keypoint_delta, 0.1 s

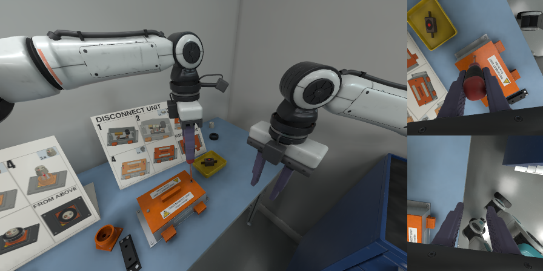R 159 313 217, 0 100 0, 64 0 -76, 42. L -45 273 313, -2 100 0, 27 0 -96, 29. Base. Camera 1341, 0 57 82, 100 0 0

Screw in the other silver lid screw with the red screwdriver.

R500500501500500499500500499 L499503500484500529520500474 B500500500
